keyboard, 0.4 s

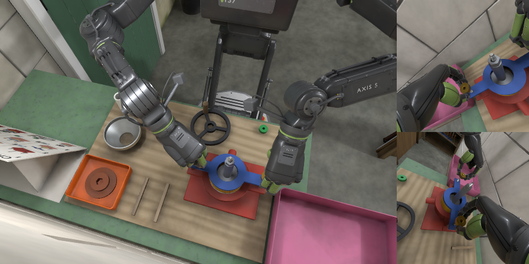R -37 613 247, 1 100 0, 81 -1 -59, 21, tips 15 27 124, 24 63 126, 6 63 125, -10 43 56, -22 42 51. L 155 614 189, 0 100 0, 27 0 96, 20, tips 16 -30 124, 24 -66 126, 6 -63 125, -10 -43 56, -22 -41 51. Base. Camera 787, -3 89 46, 100 3 0

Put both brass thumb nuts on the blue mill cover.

R> f1 x15 L> f2 x15
